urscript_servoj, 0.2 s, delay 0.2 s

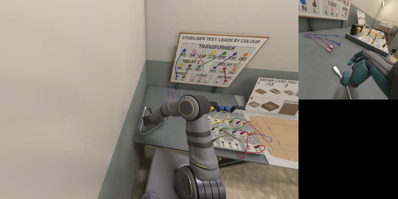R joints -17 48 33 117 91 -68 16, 422 187 61, 47 14 -87, 30 -95 0, 12, tips 14 22 90, 15 57 92, 5 36 62. Torso joints 597. Base. Camera 14 179 765, 62 17 -77, 26 -97 0
servoj([-0.2947, 0.8309, 0.5773, 2.0370, 1.5839, -1.1917, 0.2877])
rq_move(216)
set_thumb([0.014, 0.022, 0.090])
set_index([0.015, 0.057, 0.092])
set_middle([0.005, 0.036, 0.062])
set_torso([0.597])
set_base([0.000, 0.000, 0.0000])

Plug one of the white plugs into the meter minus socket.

servoj([-0.3118, 0.8731, 0.5620, 2.0200, 1.5762, -1.1986, 0.3205])
rq_move(214)
set_middle([0.005, 0.037, 0.062])
